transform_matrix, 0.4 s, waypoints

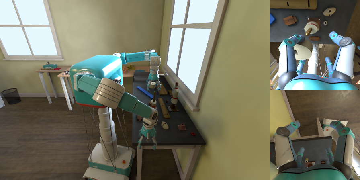R 427 -306 132, 0 -1 -100, -77 63 -1, 102, tips 0 -58 123, 58 0 123, 0 58 123, -58 0 123. L 415 57 329, 0 7 -100, 85 -52 -4, 86, tips 0 56 123, 43 0 123, 0 -43 123, -56 0 123. Base. Camera 460 -836 754, -19 87 -45, 98 21 1
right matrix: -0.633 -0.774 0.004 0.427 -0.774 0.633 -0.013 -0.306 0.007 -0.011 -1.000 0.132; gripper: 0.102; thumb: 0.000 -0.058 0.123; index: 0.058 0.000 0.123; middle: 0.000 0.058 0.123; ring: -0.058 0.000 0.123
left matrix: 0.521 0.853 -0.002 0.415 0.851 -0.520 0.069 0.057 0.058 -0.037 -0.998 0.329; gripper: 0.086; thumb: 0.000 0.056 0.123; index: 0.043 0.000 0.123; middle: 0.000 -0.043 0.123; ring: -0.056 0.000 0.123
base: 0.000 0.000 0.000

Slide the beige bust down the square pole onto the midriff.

right gripper: 0.103; middle: 0.000 0.058 0.124
left matrix: 0.523 0.852 -0.017 0.436 0.845 -0.517 0.138 0.049 0.109 -0.087 -0.990 0.297; gripper: 0.071; index: 0.030 0.000 0.121; middle: 0.000 -0.030 0.121
